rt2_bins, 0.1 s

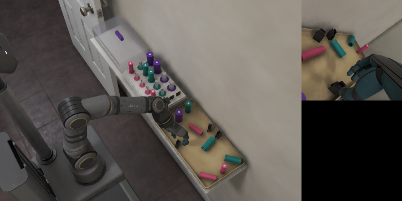R 425 -141 68, 0 0 -100, 40 -92 0, 28, tips 13 19 105, 18 60 106, 3 60 106. Base. Camera 12 -651 1347, 28 48 -83, 83 -56 -4

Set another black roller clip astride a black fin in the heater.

0 128 128 121 128 128 126 165 128 128 128 128 128 128 128 128 128 128 128 128
